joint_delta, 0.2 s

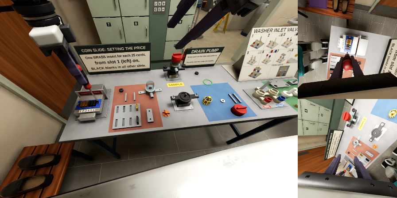R joints 115 56 -67 118 -77 90 144, 429 -159 350, 50 32 -80, -81 -16 -57, 54. L joints 132 28 -122 88 -53 84 150, 481 162 212, 0 0 -100, 98 22 0, 29. Torso joints 369. Base. Head -13 52. Camera 144 -16 452, 61 -14 -78, -22 -98 0

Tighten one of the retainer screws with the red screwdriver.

L497501497505497493512471 B500500500
